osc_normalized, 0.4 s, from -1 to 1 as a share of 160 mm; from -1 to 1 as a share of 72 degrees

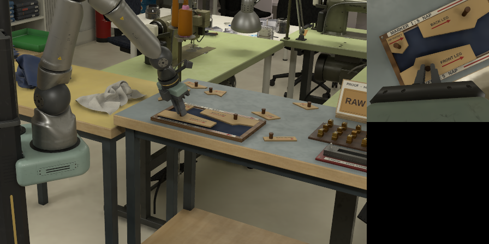R 465 -85 41, 39 8 -92, 21 -98 1, 13. Base. Camera -418 -1799 768, 43 82 -37, 89 -45 2

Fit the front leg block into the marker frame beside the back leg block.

[0.005, -0.003, -0.014, 0.000, 0.000, 0.000, 0.99, 0.000, 0.000, 0.000]
